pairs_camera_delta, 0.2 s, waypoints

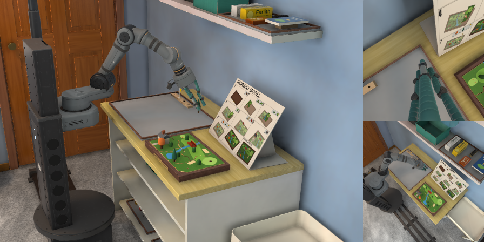R 92 -79 2372, 47 80 38, 52 10 -85, 27. Base. Camera 975, 0 -92 -39

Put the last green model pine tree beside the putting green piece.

position x=-14 y=+46 z=-107 rotation rx=-0.6 ry=+7.9 rz=+3.9 grip=-4 | base forward=+0 left=-1 turn_left=+0.0
